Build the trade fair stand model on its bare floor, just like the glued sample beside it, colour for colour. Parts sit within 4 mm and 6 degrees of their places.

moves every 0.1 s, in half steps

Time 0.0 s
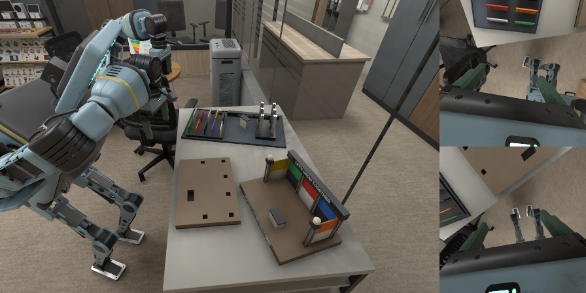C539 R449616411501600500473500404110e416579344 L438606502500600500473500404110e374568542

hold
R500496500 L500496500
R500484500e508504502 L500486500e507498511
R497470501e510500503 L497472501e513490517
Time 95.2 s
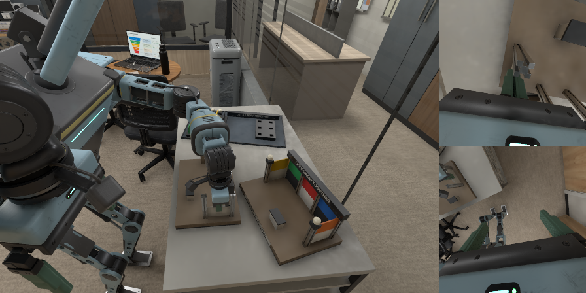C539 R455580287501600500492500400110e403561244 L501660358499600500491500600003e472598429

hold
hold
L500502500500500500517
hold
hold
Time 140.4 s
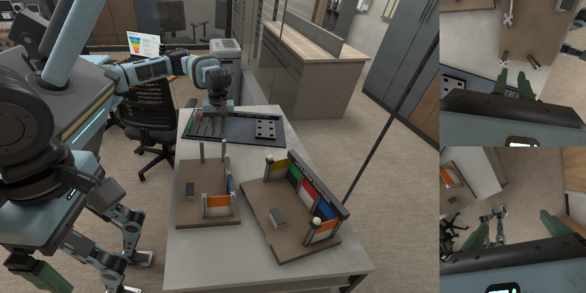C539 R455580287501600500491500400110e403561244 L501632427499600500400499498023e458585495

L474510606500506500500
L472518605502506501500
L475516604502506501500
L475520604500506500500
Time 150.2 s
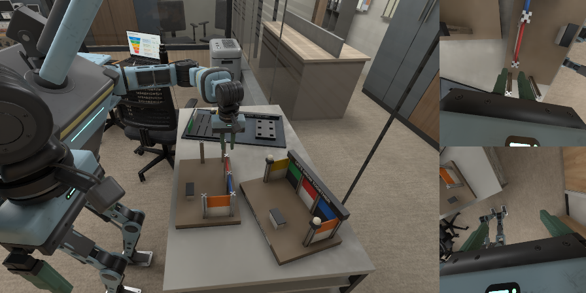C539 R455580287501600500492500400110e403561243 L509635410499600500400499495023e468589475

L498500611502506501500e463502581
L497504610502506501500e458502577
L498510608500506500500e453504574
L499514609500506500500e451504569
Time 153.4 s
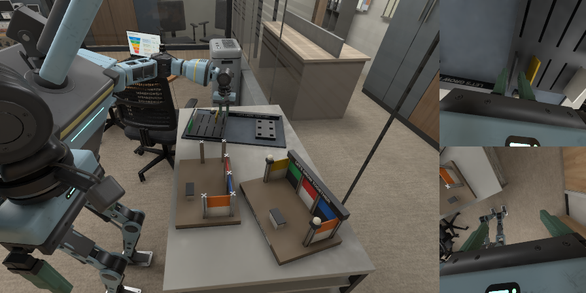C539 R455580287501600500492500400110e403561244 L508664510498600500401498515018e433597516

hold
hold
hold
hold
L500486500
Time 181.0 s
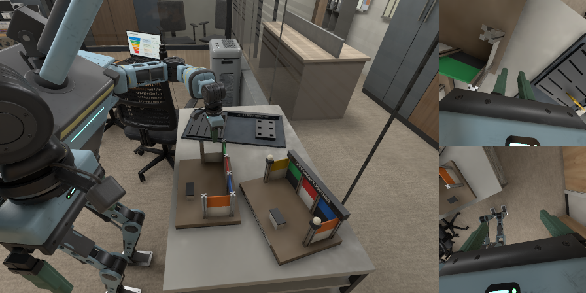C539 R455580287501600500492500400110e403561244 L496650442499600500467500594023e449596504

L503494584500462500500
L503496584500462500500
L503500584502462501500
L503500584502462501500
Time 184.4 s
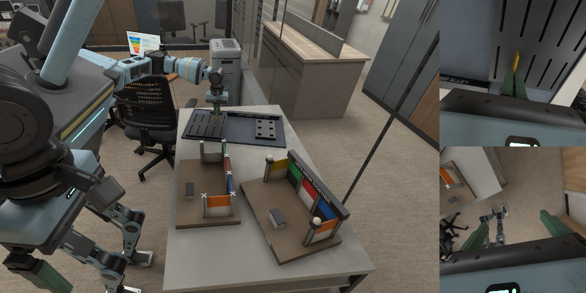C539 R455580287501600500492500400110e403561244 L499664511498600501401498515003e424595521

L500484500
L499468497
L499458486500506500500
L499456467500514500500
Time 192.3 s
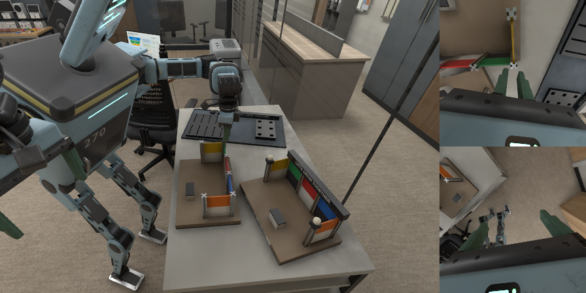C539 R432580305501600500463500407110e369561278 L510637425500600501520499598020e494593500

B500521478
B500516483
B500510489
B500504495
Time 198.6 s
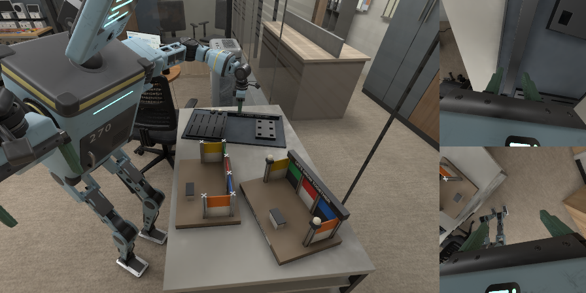C539 R428580309501600500458500409110e364561285 L531664526498600500485500401040e461589552

hold
hold
hold
L511502497
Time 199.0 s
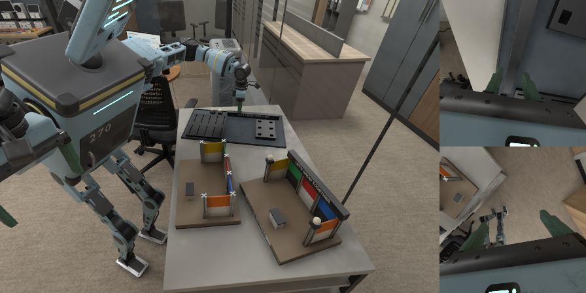C539 R428580309501600500458500409110e364561285 L531664526498600500485500401040e461589552

L525504497
L542506493501500498500
L554506493
L559508491e548516466
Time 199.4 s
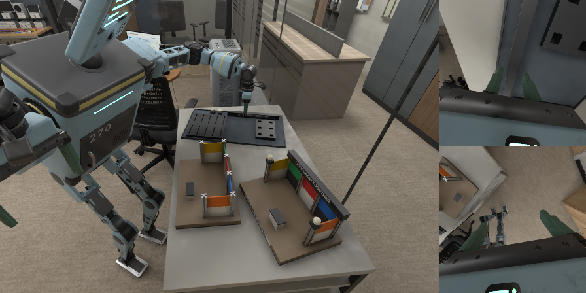C539 R428580309501600500458500409110e364561285 L540666524499600500485500401040e468592548

L559510491501500498500
L549512492
L533518496
L517518499
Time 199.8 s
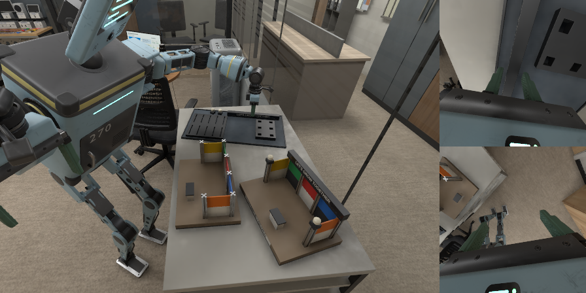C539 R428580309501600500458500409110e364561285 L550669523499600501485501401040e476595541

L504516500
L499510502
hold
hold
L500500500500500500460
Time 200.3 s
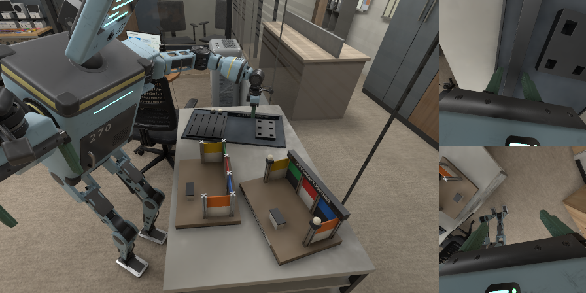C539 R428580309501600500458500409110e364561285 L550671523500600501485501401040e477596540

hold
hold
hold
hold
hold
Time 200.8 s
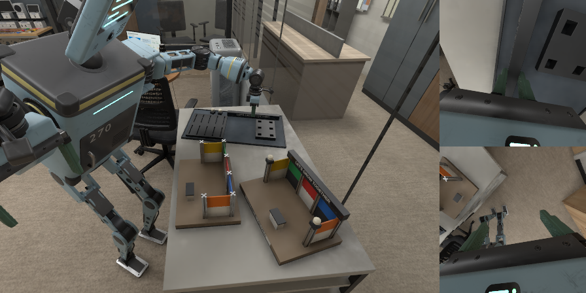C539 R428580309501600500458500409110e364561285 L550671523500600501485501401022e477596540

L499484497
L499466495500502500500
L495446481500506500500
L488432462500512500500
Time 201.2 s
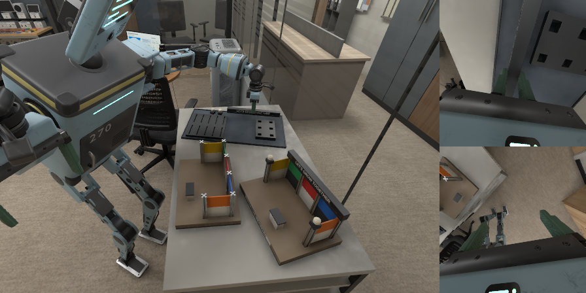C539 R428580309501600500458500409110e364561285 L549662520500600501482501402022e476594541

L482428440500518500500
L478430424500522500500
L477438414500526500500
L476446408499528502500
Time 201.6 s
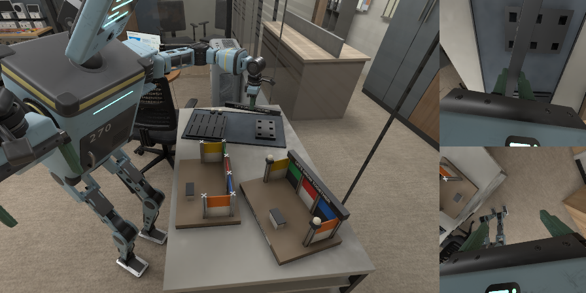C539 R428580309501600500458500409110e364561285 L544648503501600501465501406022e476592541

L474452405499530502500e525490478
L473458402500530500500
L473462402500530500500
L471466401499530502500
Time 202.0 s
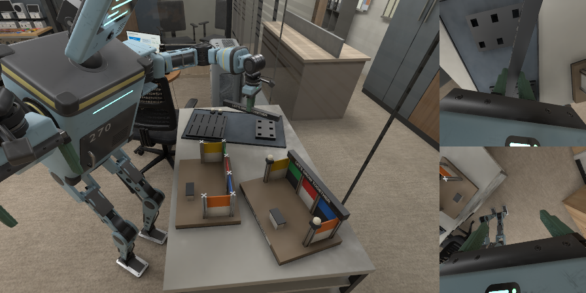C539 R428580309501600500458500409110e364561285 L539639482500600501445501416022e481590536

L472466399499530502500
L475468398500530500500e538496453
L473472397500532500500e539494447
L471476396500532500500e541492440
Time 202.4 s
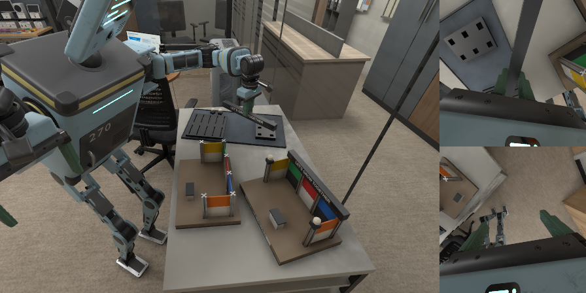C539 R428580309501600500458500409110e364560285 L533632460500600501427501431022e489590526

L471480396500532500500e541494432
L473478397500532500500e538494429
L473480397499532502500e536492426
L471486396499530502500
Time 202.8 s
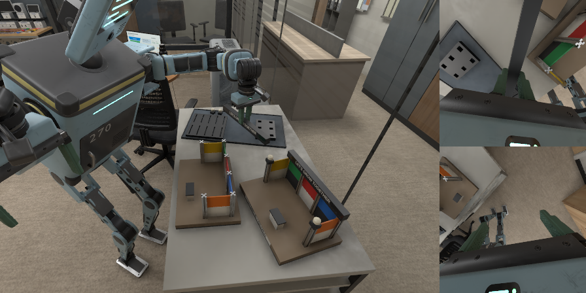C539 R428580309501600500458500409110e364561285 L527628438500600501413500450022e498588511

L473488395500530500500
L473488395500532500500
L473496395500532500500
L473502395498532499500e513494409
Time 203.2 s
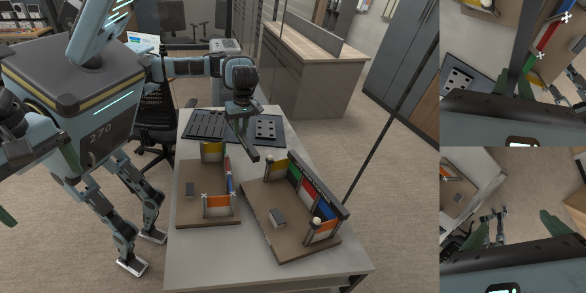C539 R428580309501600500458500409110e364561285 L520627415499600501404500472022e503588491

L472508399498532499500e507494411
L474514405500530500500e502500412
L479526422500524500500e498508429
L486532442498516499500
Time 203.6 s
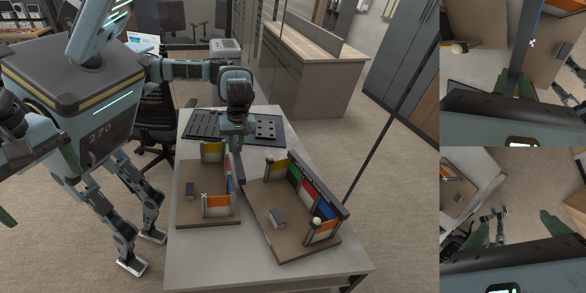C539 R428580308501600500458500409110e364561285 L515631396500600501400500492022e504588473

L492530467498510499500
L497524486
L500514496
hold
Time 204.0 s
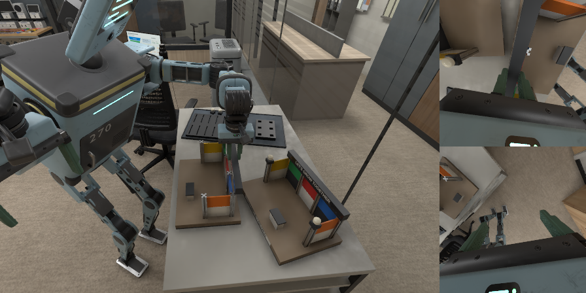C539 R428580309501600500458500409110e364561285 L515635393500600500400500495022e503590469

L500500500
hold
L497500501
L488502500
L479504499
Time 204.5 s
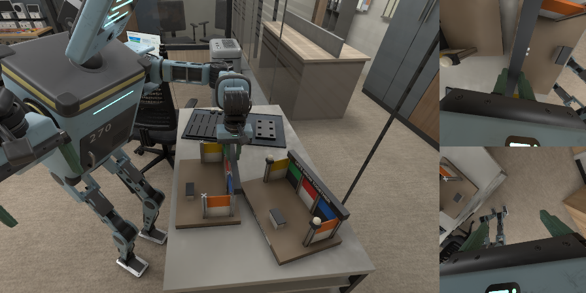C539 R428580309501600500458500409110e364561285 L513636393500600500400500495022e503591469

L475506499499496502500
L478508498501494503500
L487506499
L494504499500498500500
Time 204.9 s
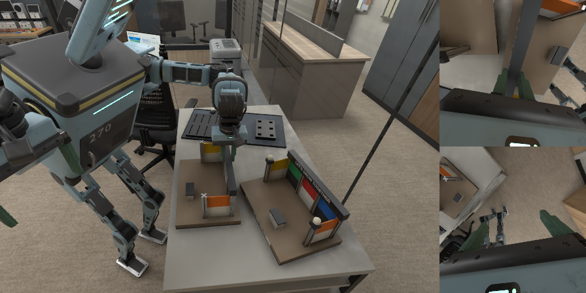C539 R428580309501600500458500409110e364561285 L509637393499600501400499492022e503592469

hold
hold
L503496499500502500500
L504496500500504500500
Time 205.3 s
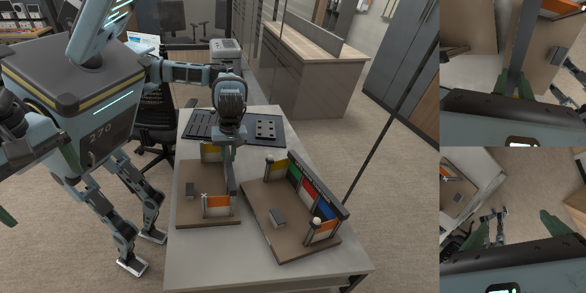C539 R428580309501600500458500409110e364561285 L509637393499600500400499493022e503592469

L503498499500502500500
L500500500500498500500
L498500499500496500500
hold
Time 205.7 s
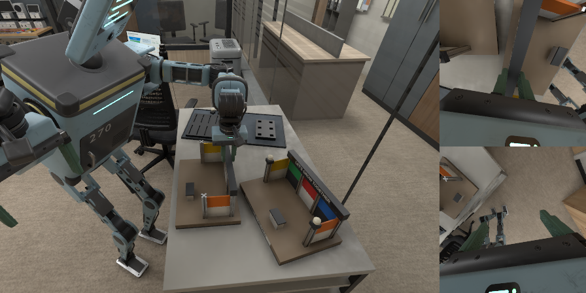C539 R428580309501600500458500409110e364561285 L509637392499600500400499491022e503592469

hold
hold
L500504500
L500506500
L500508500
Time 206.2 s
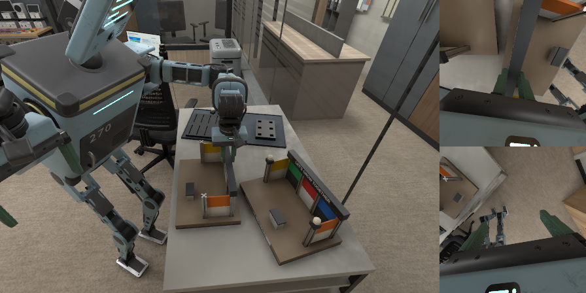C539 R428580309501600500458500409110e364561285 L509638392499600500400499491022e503592469

L500508500
L500512500
L500512500
L500508500
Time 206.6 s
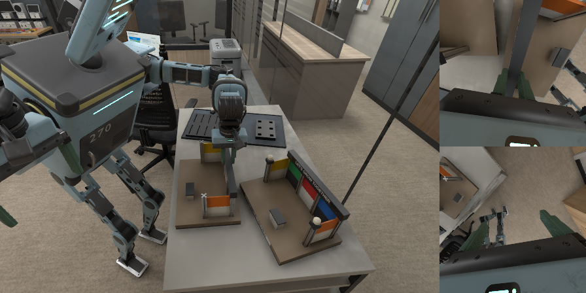C539 R428580309501600500458500409110e364561285 L509640392499600500400499491022e503593469

hold
hold
L499506502500500500517
hold
L500506500
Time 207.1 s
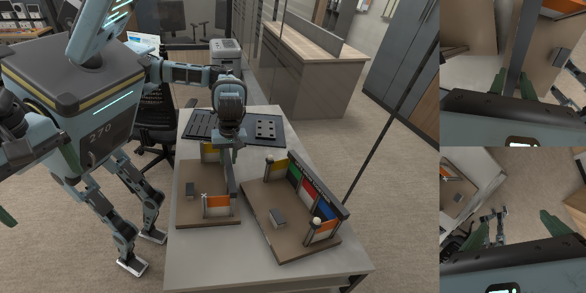C539 R428580309501600500458500409110e364561285 L509640393500600500400500491038e503594470

hold
L499492502
L500478504
L499462521500496500500
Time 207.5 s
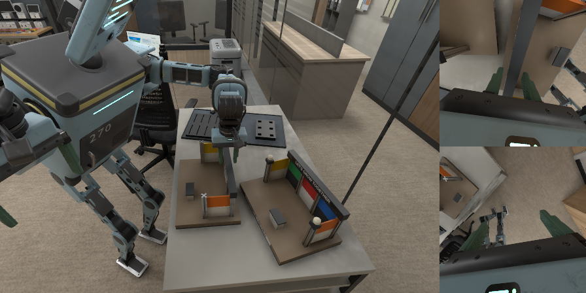C539 R428580309501600500458500409110e364561285 L509638393500600500400500491039e503593470

L496452545500490500500
L497456571500484500500e504478568
L495470593500478500500e500484589
L493484605502476501500
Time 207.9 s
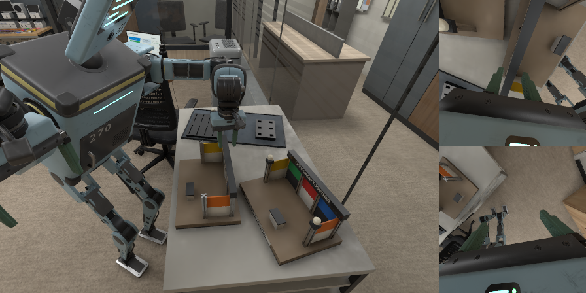C539 R428580309501600500458500409110e364561285 L509630407500600500402500480039e504589483

L493494608502476501500
L495502609502474501500
L495508609500474500500
L493514608499474502500
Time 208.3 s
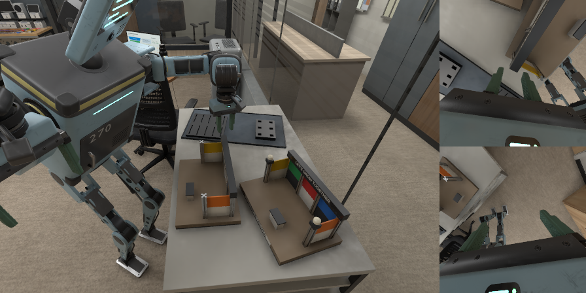C539 R428580309501600500458501409110e364561285 L508630430500600500407500462039e500590506

L494516606501474503500e454500603
L494518606502476501500
L495520605502476501500
L495524605502476501500
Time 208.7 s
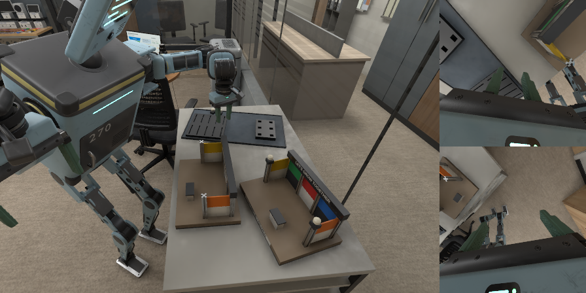C539 R428580309501600500458500409110e364561285 L507633450500600500415500448039e488590528

L494524604500476500500
L493526605500476500500
L495526605500476500500
L496528603500476500500
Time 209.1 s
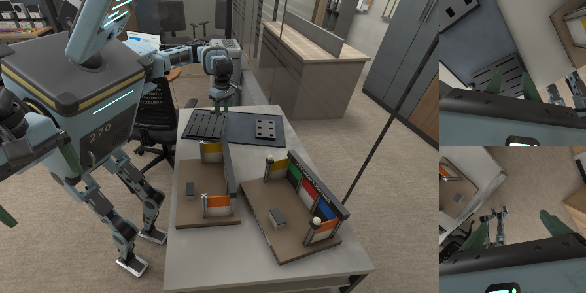C539 R428580309501600500458500409110e364561285 L505639476500600500427500431039e471589546

L496530603502474501500
L495532602502476501500
L495534602501476498500
L495534602501476498500e422486532
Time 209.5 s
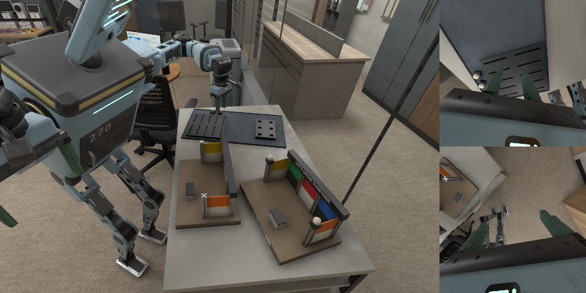C539 R428580309501600500458500409110e364561285 L504646498500600500441500419039e453584556

L496536600500476500500e433486522
L497538598500476500500e440486518
L496540596500478500500
L497538582500480500500
